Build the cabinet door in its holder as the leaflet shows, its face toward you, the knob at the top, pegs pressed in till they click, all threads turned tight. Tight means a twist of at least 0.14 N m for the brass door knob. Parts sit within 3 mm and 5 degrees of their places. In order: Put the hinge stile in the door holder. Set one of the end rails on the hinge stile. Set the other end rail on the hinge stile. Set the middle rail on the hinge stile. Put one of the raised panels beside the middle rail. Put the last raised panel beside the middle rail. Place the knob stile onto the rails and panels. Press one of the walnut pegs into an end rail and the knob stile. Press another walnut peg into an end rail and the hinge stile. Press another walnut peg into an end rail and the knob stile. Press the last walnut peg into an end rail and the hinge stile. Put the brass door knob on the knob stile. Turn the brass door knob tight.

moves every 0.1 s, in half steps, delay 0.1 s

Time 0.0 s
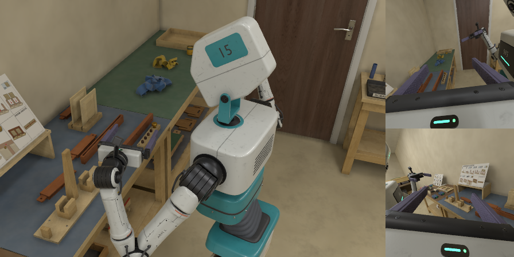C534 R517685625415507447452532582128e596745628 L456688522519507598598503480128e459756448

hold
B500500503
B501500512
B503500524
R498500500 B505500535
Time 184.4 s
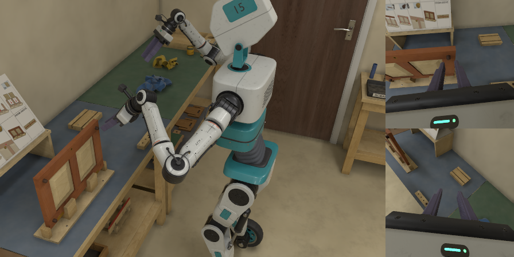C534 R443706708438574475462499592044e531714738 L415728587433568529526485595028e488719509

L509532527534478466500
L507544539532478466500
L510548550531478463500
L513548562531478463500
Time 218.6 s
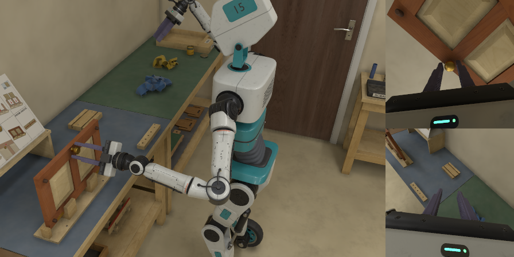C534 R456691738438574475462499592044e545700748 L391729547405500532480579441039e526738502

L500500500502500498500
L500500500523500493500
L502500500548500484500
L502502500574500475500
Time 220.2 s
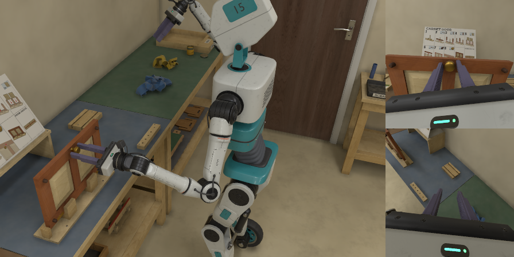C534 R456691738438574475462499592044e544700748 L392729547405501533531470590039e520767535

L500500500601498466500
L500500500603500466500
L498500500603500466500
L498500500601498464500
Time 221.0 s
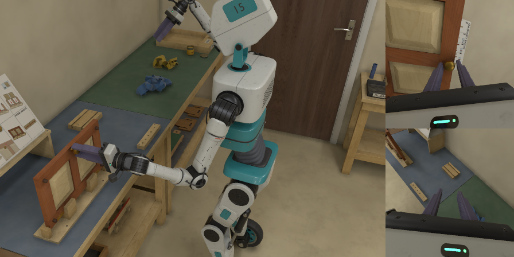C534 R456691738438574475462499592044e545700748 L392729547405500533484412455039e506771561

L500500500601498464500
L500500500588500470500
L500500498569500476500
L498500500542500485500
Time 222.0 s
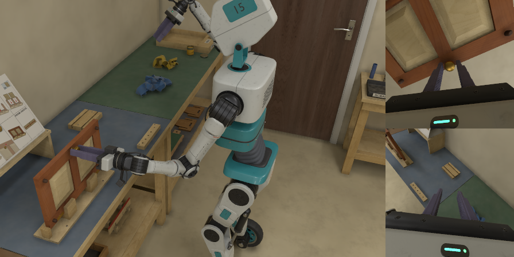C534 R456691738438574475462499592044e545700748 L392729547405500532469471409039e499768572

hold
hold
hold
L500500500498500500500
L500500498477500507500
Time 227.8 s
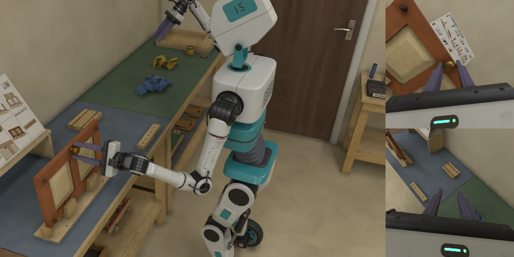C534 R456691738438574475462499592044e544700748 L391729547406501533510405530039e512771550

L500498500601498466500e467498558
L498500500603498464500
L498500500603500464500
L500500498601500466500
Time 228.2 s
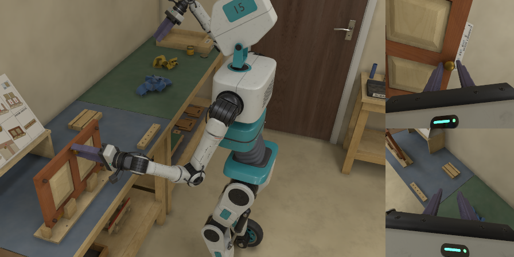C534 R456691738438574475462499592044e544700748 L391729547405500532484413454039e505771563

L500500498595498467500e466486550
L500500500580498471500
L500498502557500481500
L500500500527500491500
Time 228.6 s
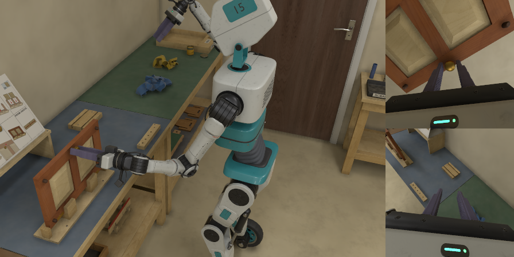C534 R456691738438574475462499592044e545700748 L391729547405500532469468410039e497767574

hold
hold
L500500500500500500461
hold
hold
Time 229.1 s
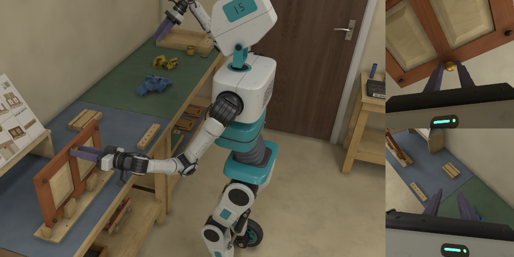C534 R456691738438574475462499592044e544700748 L391729547405500532469472409039e497767575

hold
L500500500498500500500
L500498500477500507500
L498498500452502516500
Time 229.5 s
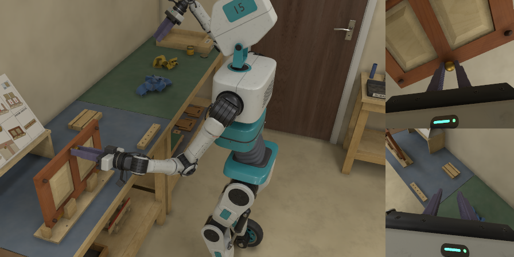C534 R456691738438574475462499592044e544700748 L391729547405501532469469410029e497767574

L498498500426502525500
L500498500408500531500
L500500500399500534500e532510455
L500500500397502536500
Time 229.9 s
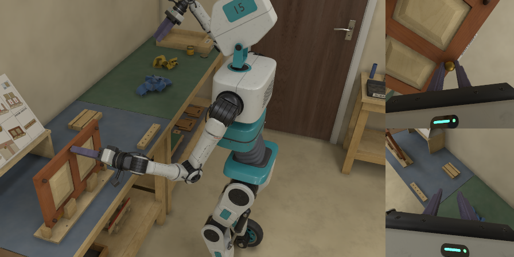C534 R456691737438574475462499592044e544700748 L391729547405501532481419445029e502770566

L500500500397502536500
L500500500397500536500
L500500500397500534500
L500500500397500534500e526496449
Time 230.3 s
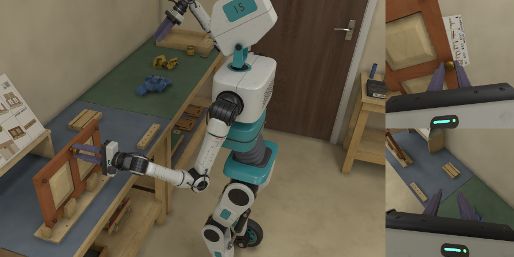C534 R456691738438574475462499592044e545700748 L391729547405501532510405530029e511771551

L500500500397502534500
L500500500397502534500
L500500500397502536500
L500500500397502536500
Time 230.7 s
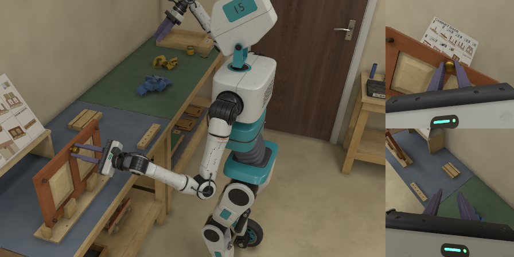C534 R456691738438574475462499592044e545700748 L391729547405501532528450582029e516769542

L500500500399500534500
L500500500397500534500
L500500500397502534500
L500500500397502534500
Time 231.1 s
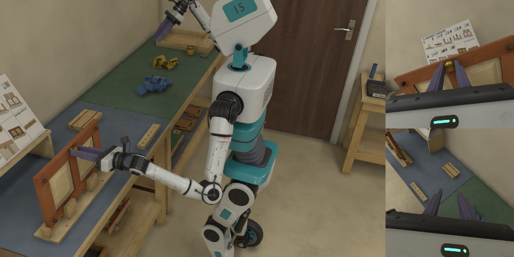C534 R456691738438574475462499592044e545700748 L391729547405500532530540587029e522762526

L500500500397500534500
L500500500397500534500
L500500500397500534500
L500500500397502534500
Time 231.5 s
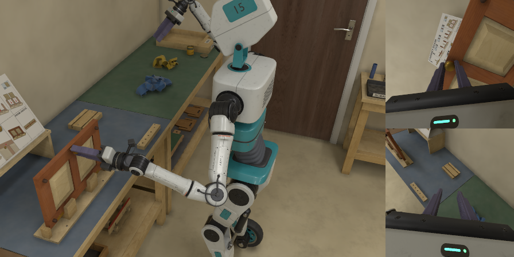C534 R456691738438574475462499592044e545700748 L391729547405500532513591539029e525755517

L498500500397502534500
L498500500399500534500
L500500500412500530500
L500498500429500522500
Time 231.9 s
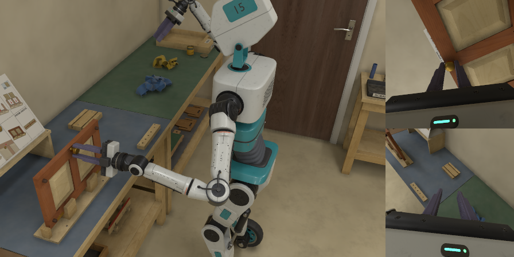C534 R456691738438574475462499592044e545700748 L391729547405500532488593464029e526742505

L500500500458500513500
hold
L500500500
L500500500500500500500
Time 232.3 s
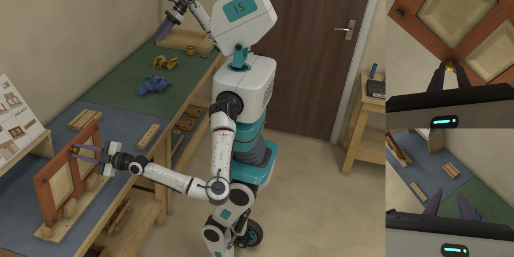C534 R456691738438574475462499592044e545700748 L391729547405500532480579442029e526738503

L500500500500500500510
hold
hold
hold
L498500500502500498500
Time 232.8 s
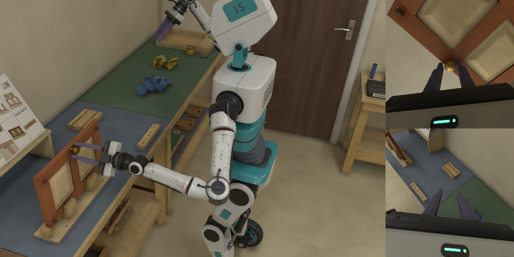C534 R456691738438574475462499592044e545700748 L391729547405500532480579442039e526738503

L500500500521500492500
L500500502548498484500
L500500500574498475500
L500500500592500469500
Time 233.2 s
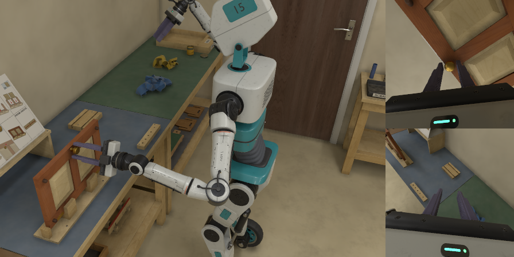C534 R456691738438574475462499592044e544700748 L391729547405500532488592464039e526741505

L500500500601500468500
L500500500601500466500
L500500500601500466500
L500500500601498466500
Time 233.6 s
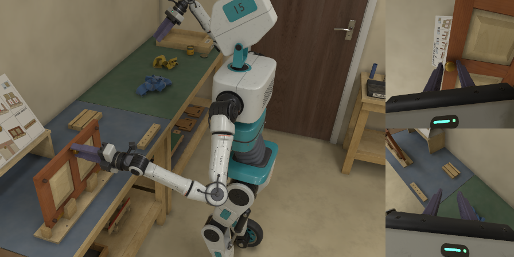C534 R456691738438574475462499592044e544700748 L391729547405501532517587547039e524756518

L500500500603498466500
L500500500603500466500
L500500500603500466500
L500500500601500466500
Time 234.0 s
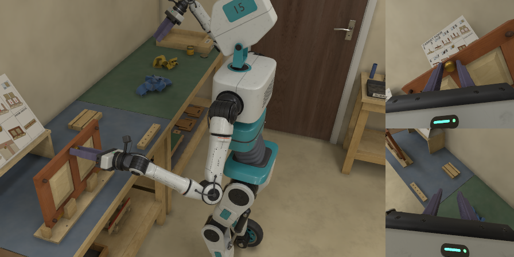C534 R456691738438574475462499592044e544700748 L391729547405500532531531590039e521764529

L500500500601498466500
L500500500603498464500
L500500500603500464500
L500500500603500466500
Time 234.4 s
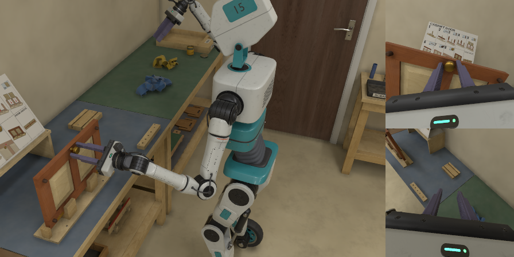C534 R456691738438574475462499592044e544700748 L391729547405501533526442577039e515770545

L500500500601498466500
L500500500601498464500e469506561
L500500500603500464500
L500500502603500466500
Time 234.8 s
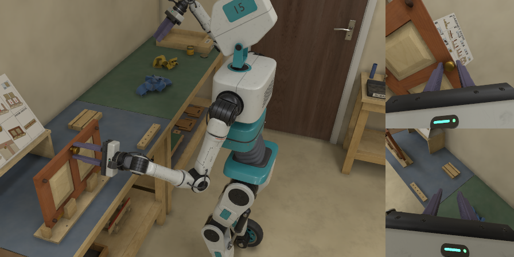C534 R456691738438574475462499592044e544700748 L391729547405500532507403521039e510771554

L500500500601498466500
L500498500603498464500e465490554
L498498498603500464500
L498500500601500466500
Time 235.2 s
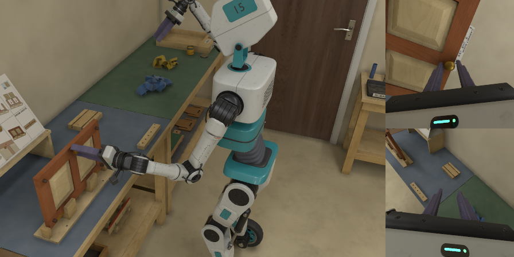C534 R456691738438574475462499592044e544700748 L391729547405500532479424438039e501769569

L500500500588498470500e468482547
L500500500569498476500
L500500500542500485500
hold
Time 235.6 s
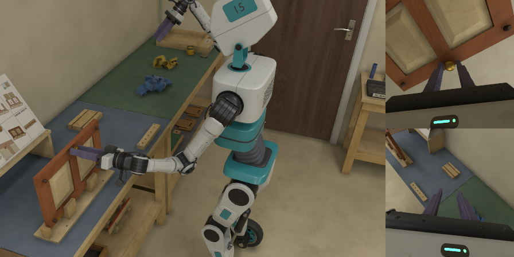C534 R456691738438574475462499592044e545700748 L391729547405500532470470409039e496766577

hold
hold
L500500500500500500461
hold
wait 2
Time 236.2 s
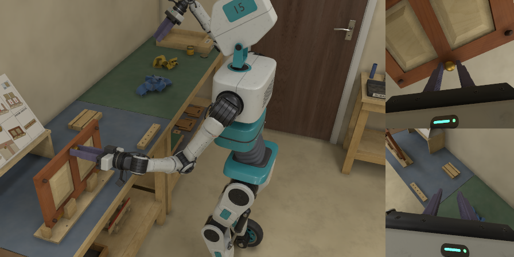C534 R456691738438574475462499592044e545700748 L391729547405500532469471409039e495766577

hold
hold
L500500500498500500500
L500500500477500507500
L500500498452500516500
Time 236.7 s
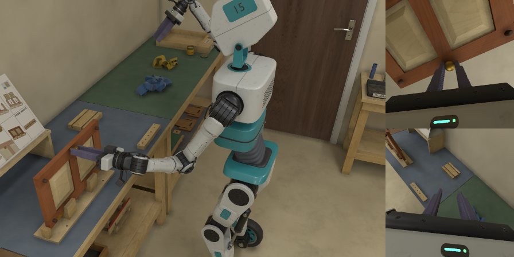C534 R456691738438574475462499592044e545700748 L391729547405500532469471409029e495766576

L500500498426502525500
L500500500408502531500e529516457
L500500500399500534500
L500500500397500534500
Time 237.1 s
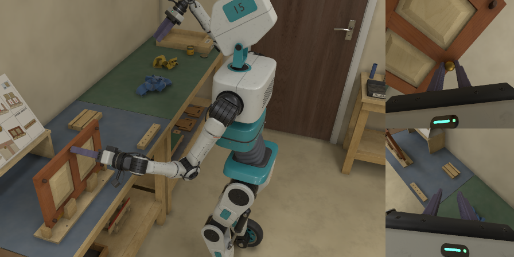C534 R456691738438574475462499592044e545700748 L391729547405500532478425438029e501769569

L500500500397500534500
L500500500397502536500e530504449
L500500500397502536500
L500500500397500534500
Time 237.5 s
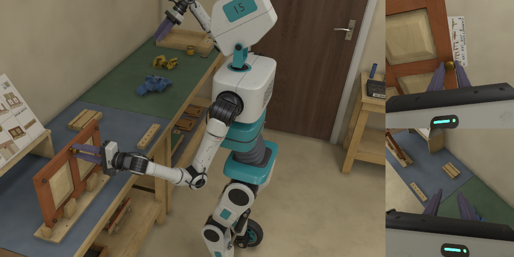C534 R456691737438574475462499592044e544700748 L391729547405500532504401511029e508771557

L502500500397500534500
L502500500397500534500
L500500500397502534500e525488447
L500500500397502534500
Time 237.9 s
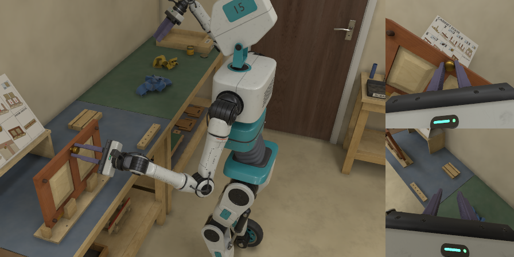C534 R456691737438574475462499592044e545700748 L391729547405501532526442577029e515770545

L500500498397502536500
L500500500397500536500
L500498500397500534500
L500498500397500534500
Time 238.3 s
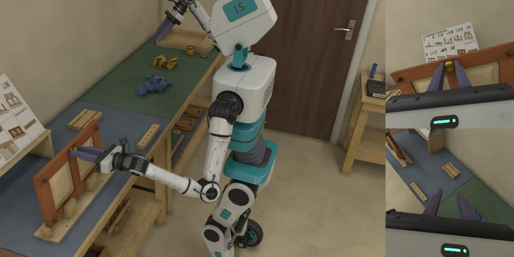C534 R456691737438574475462499592044e545700748 L391729547405500532531521593029e520766533

L500498500397502534500
L500498500397500534500
L500500500397500534500
L500500500399502534500
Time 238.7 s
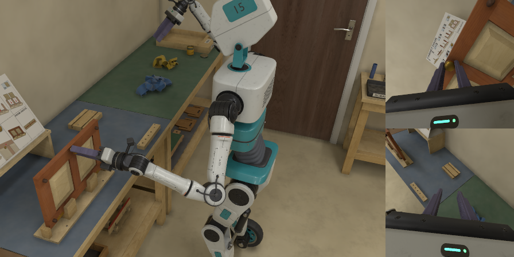C534 R456691737438574475462499592044e545700748 L391729547405501532516586548029e524757519

L500500500397502534500
L500500500397500534500
L500500500410500530500
L500500500428500526500
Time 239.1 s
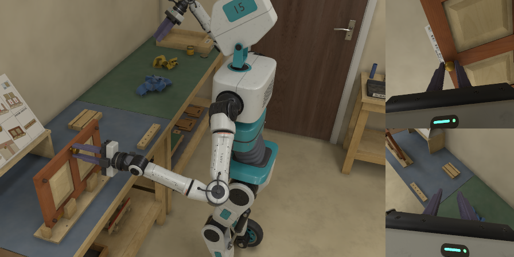C534 R456691738438574475462499592044e545700748 L391729547405500532488593465029e526742505

L500500500456500515500
hold
hold
L500498500498500500519
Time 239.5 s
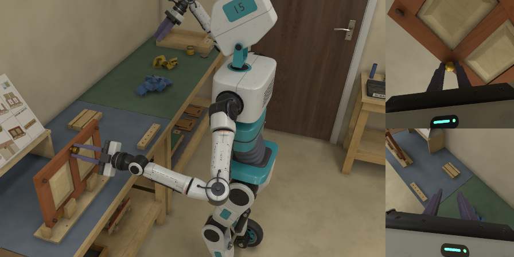C534 R456691738438574475462499592044e545700748 L391729547405500532481579442029e526740504

hold
L500500500500500502500
hold
hold
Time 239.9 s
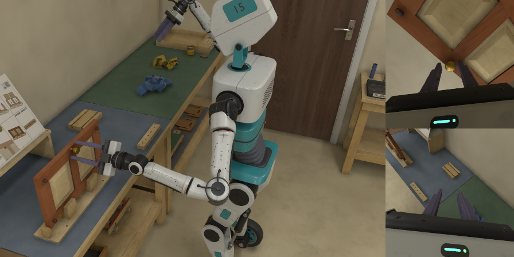C534 R456691738438574475462499592044e545700748 L391729547405500532480579442048e526740504

hold
L517500494
L534500488
L552498482
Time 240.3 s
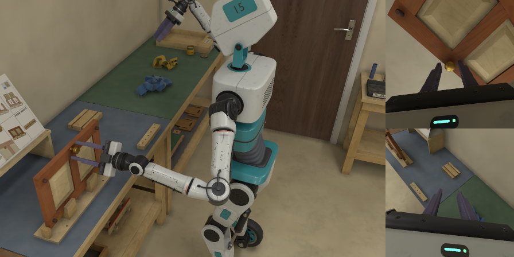C534 R456691738438574475462499592044e545700748 L392729546405500532480579442048e528740504

L565498478
L567500478
L561500479
L548498484
